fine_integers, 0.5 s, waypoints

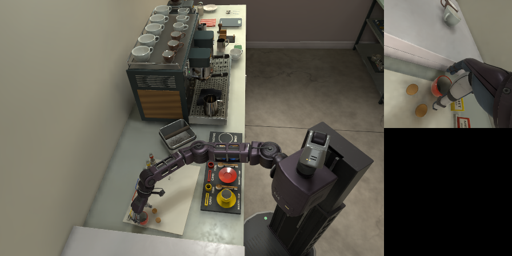R 656 -310 52, -1 0 -100, 91 41 -1, 77, tips 12 -5 105, 20 84 106, 6 84 106, -9 34 55, -18 32 50. Base. Camera 633 297 1208, -27 -61 -74, -87 48 -8
65612,-30956,5184,-17031,-26288,65,7702,1235,-549,10473,1983,8380,10578,570,8446,10551,-866,3356,5533,-1814,3223,4997,0,0,0

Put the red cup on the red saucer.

67444,-30696,5168,-17127,-26340,96,7694,1241,-548,10489,1977,8371,10582,565,8466,10550,-871,3345,5531,-1781,3228,5004,5,22,-1
